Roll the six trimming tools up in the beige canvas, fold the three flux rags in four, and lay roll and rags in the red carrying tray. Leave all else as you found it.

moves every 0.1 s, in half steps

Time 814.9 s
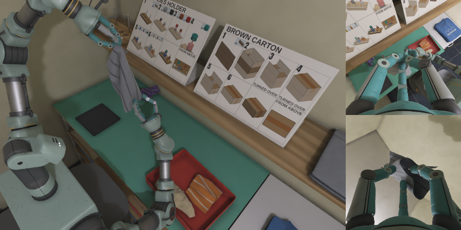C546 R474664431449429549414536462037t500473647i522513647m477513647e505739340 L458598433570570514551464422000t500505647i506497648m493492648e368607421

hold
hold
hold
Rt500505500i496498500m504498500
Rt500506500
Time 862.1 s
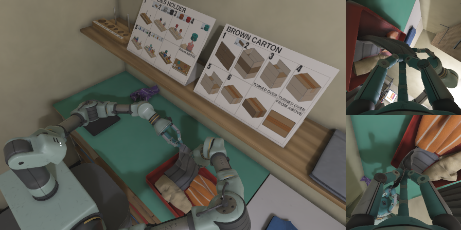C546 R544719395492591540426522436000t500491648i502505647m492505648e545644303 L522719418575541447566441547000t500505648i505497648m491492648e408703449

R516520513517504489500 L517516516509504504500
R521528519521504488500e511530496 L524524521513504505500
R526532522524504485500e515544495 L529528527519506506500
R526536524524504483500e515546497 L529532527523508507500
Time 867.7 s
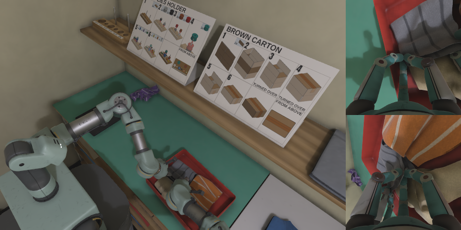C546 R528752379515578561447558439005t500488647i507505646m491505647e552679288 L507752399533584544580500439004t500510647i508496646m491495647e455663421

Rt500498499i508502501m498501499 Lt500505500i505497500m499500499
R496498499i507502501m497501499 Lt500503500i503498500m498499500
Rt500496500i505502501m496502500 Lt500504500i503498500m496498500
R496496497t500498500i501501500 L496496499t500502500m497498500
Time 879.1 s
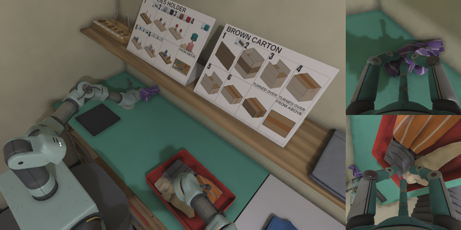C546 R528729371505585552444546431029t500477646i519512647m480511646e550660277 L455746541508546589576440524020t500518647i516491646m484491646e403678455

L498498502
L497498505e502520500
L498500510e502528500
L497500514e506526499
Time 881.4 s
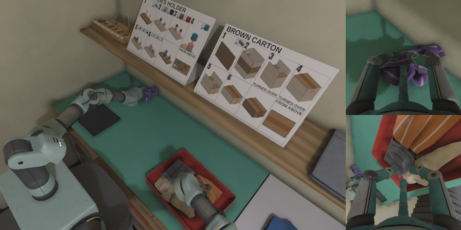C546 R528729371506585552444546431029t500477646i519512647m480511646e550660277 L458748549508546589576440524020t500518647i516491646m484491646e409687453

hold
hold
hold
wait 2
Lt500494499i496502500m504502500
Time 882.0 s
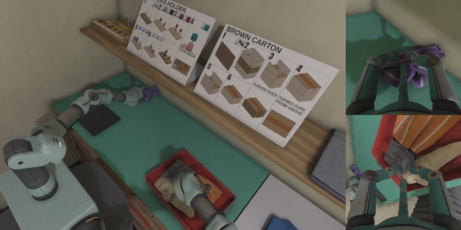C546 R528729371505585552444546431029t500477646i519512647m480511646e550660277 L458748550508546589576440524020t500518647i516491646m484491646e410688452

hold
Lt500495500i496502500m504502500
Lt500496500i496502500m504502500
Lt500496500i496502500m504502500
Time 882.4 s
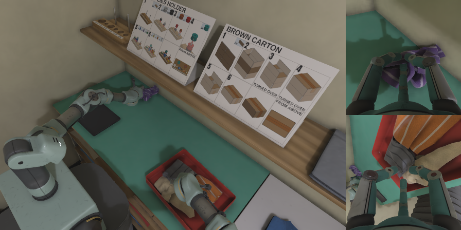C546 R528729371505585552444546431029t500477646i519512647m480511646e550660277 L458748550508546589576440524008t500511646i511494647m489494647e410688452

Lt500495500i496502500m504502500
Lt500496500i496502500m505503500
Lt500495500i496502500m505503500
Lt500494500i495503500m505504500
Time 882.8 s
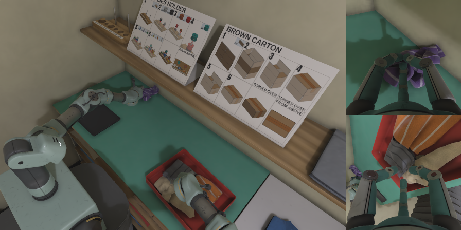C546 R528729371505585552444546431029t500477646i519512647m480511646e550660277 L458748550508546589576440524002t500508647i508495647m492495648e410688452

Lt500493499i494503499m503502499
Lt500496499i493504499
Lt500491495i491505495m510507494
Lt500481489i479511485m523515484
Lt500473482i470517473m534521472
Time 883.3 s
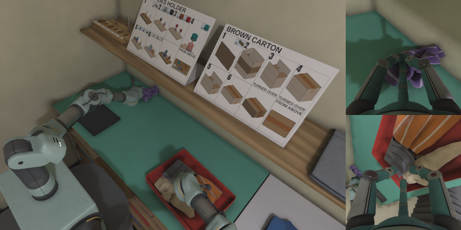C546 R528729371505585552444546431029t500477646i519512647m480511646e550660277 L458748550508546589576440524000t500506648i506497648m492494649e410688452

Lt500470479i466519468m536522467
hold
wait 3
L497480493
L497464487
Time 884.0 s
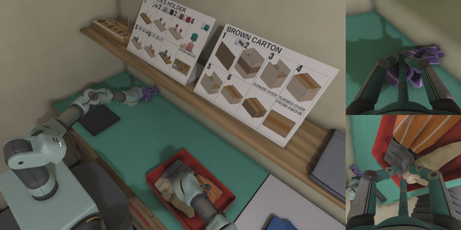C546 R528729371505585552444546431029t500477646i519512647m480511646e550660277 L458747550508546589576440524000t500505648i506497648m492494648e409687452

L494440478500502502500
L493426466499506506500
L491416455497514514500
L489416445494522519500e432420510
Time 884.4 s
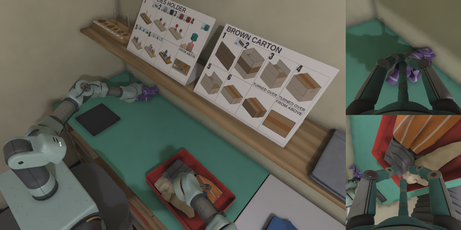C546 R528729371505585552444546431029t500477646i519512647m480511646e550660277 L457736544510547588580444521000t500505648i506497648m492494648e403676455

L484420438491530525500e419422506
L484424431490536527500e411438504
L485430427491536523500
L483436425490532516500e413460496
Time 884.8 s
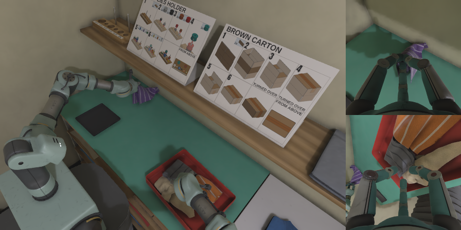C546 R528729371505585552444546431029t500477646i519512647m480511646e550660277 L455724534519553583589456507000t500505648i506497648m492494648e388664456

L481444423492528509500e416468493
L478450420493524505500e418476491
L477454415493522503500e420484490
L476456411493520503500e423492488
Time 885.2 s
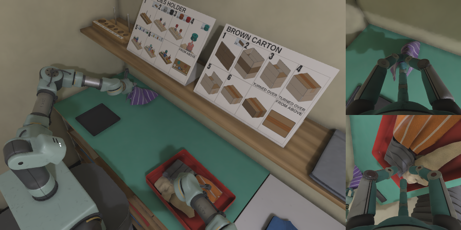C546 R528729371505585552444546431029t500477646i519512647m480511646e550660277 L452716521528557577591459497000t500505648i506497648m492494648e373660454

L474458411493520503500e425498486
L476460409494520501500e430494483
L476458411494520501500
L480456410493520503500
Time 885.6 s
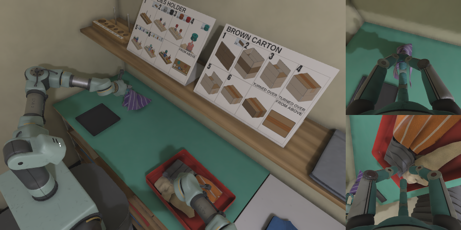C546 R527729371505585552444546431029t500477646i519512647m480511646e550660277 L448710506536560572591459488000t500505648i506497648m492494648e361658452

L482456410493522503500
L484454409493522505500
L486454409495522505500e454502484
L488452410495524505500
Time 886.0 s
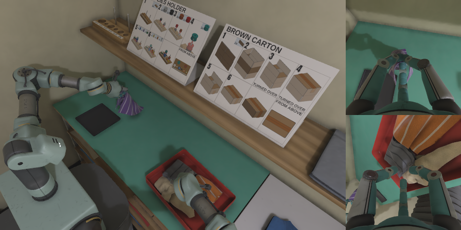C546 R528729371505585552444546431029t500477646i519512647m480511646e550660277 L446703491543563565589461478000t500505648i506497648m493494648e352657448

L488452412495524505500
L489448414495524503500
L493446417495524503500
L494444423496524501500
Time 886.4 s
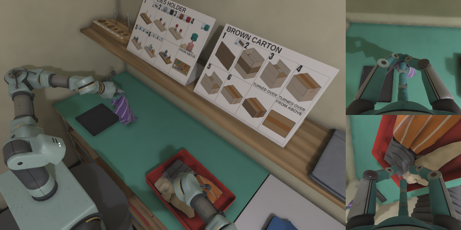C546 R527729371506585552444546431029t500477646i519512647m480511646e550660277 L445695478550565557586462467000t500505648i506497648m493494648e345657446

L496438432498526502500
L497434438498526500500
L497426444500528500500
L499422447500528500500
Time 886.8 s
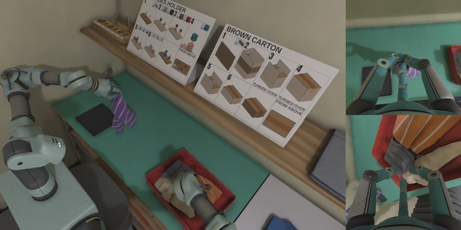C546 R528729371505585552444546431029t500477646i519512647m480511646e550660277 L444685468558566548581462455000t500505648i506497648m493494648e341656443

L498416451500530500500e487476485
L498410453500530500500
L499406457500530500500
L500404459500530500500
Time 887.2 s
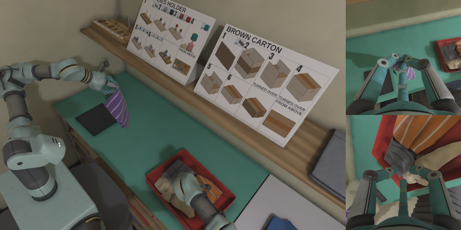C546 R528729371506585552444546431029t500477646i519512647m480511646e550660277 L444673461564566539573462444000t500504648i506497648m493494648e339652441

L502402462500530500500
L503402464500528500500
L507402467500528500500
L508404469500528500500
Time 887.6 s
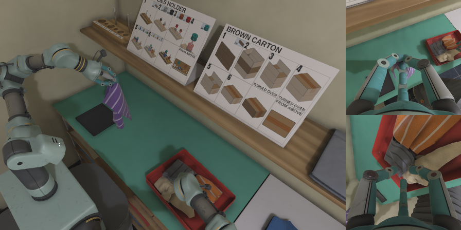C546 R528729371506585552444546431029t500477646i519512647m480511646e550660277 L445656454570566527562462431000t500504647i506497648m493494648e340647440

L510404471500528498500e524454493
L512406474498526498500
L511404476499526496500
L511406476499524496500
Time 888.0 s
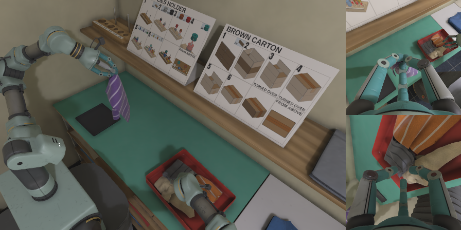C546 R528729371506585552444546431029t500477646i519512647m480511646e550660277 L447640450574565516551461423000t500505648i506497648m493493648e344640438

L511406476501524494500
L513406476502524492500
L513404478502524492500
L512404480502524490500
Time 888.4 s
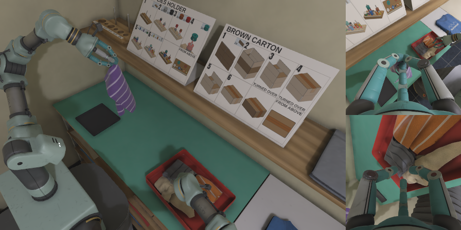C546 R528729371506585552444546431029t500477646i519512647m480511646e550660277 L450625447578563506539460417000t500505648i506497648m492493648e349633437

L512404480500524490500e537458489
L512404480500524488500
L514402481500522488500
L514404482500522488500
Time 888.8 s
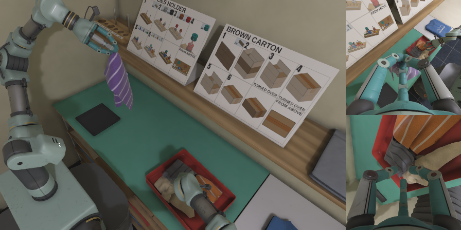C546 R528729371506585552444546431029t500477646i519512647m480511646e550660277 L452610444582558495525458413000t500505648i506497648m492494648e355626436

L512418484502518490500
L509436488502514492500
L504460491
L501478494
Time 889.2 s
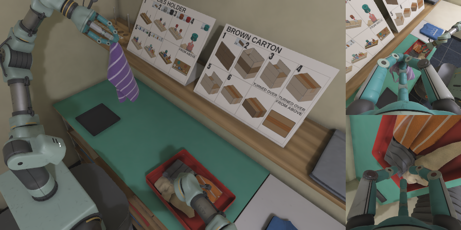C546 R528729371505585552444546431029t500477646i519512647m480511646e550660277 L454600442583555489516458411000t500505648i506497648m492494648e361621434

L498492498500502498500
hold
hold
hold
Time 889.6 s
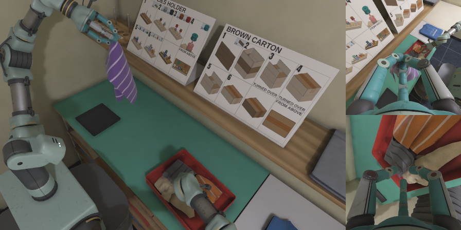C546 R528729371506585552444546431029t500477646i519512647m480511646e550660277 L454600442583554489515458411000t500505648i506497648m492494648e361621434

hold
hold
hold
hold
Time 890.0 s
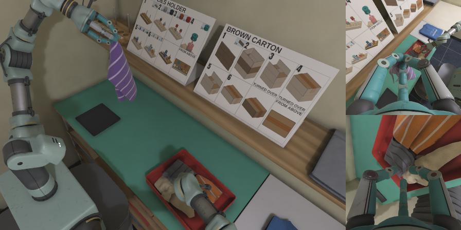C546 R528729371506585552444546431029t500477646i519512647m480511646e550660277 L454600442583554489515458411000t500505648i506497648m492494648e361621434

hold
L498498498
hold
hold
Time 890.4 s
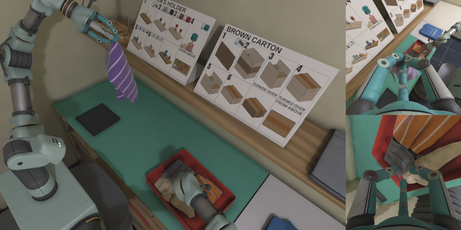C546 R528729371506585552444546431029t500477646i519512647m480511646e550660277 L454600442583554489515458411000t500505648i506497648m492494648e361621434

hold
hold
hold
hold
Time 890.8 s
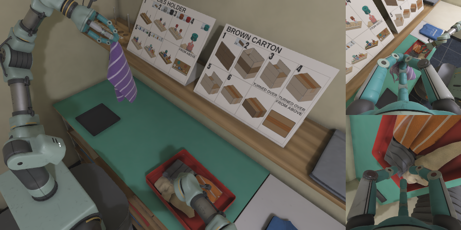C546 R528729371506585552444546431029t500477646i519512647m480511646e550660277 L454600442583554489515458411000t500505648i506497648m492494648e361621434

hold
hold
hold
hold
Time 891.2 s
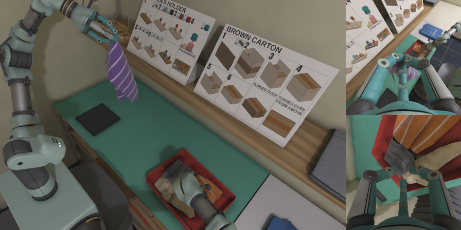C546 R528729371505585552444546431029t500477646i519512647m480511646e550660277 L454600442583554489515458411000t500505648i506497648m492494648e361621434

hold
hold
hold
hold
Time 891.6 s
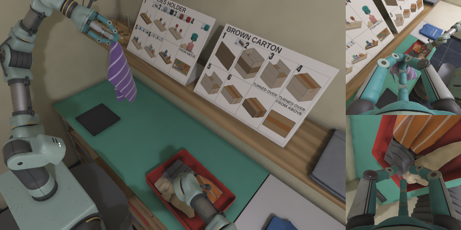C546 R528729371506585552444546431029t500477646i519512647m480511646e550660277 L454600442583554489515458411000t500505648i506497648m492494648e361621434

hold
hold
hold
hold
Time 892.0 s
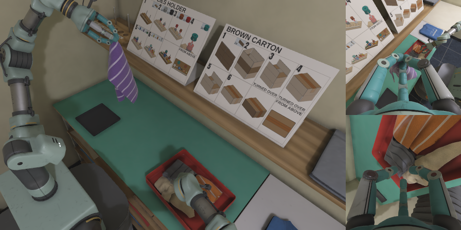C546 R528729371506585552444546431029t500477646i519512647m480511646e550660277 L454600442583554489515458411000t500505648i506497648m492494648e361621434

hold
hold
hold
hold
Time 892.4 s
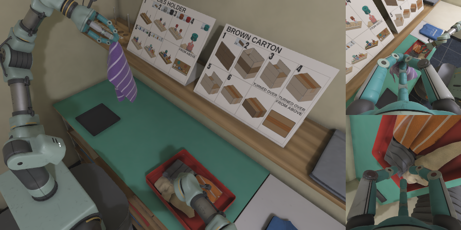C546 R528729371506585552444546431029t500477646i519512647m480511646e550660277 L454600442583554489515458411000t500505648i506497648m492494648e361621434

hold
hold
hold
hold
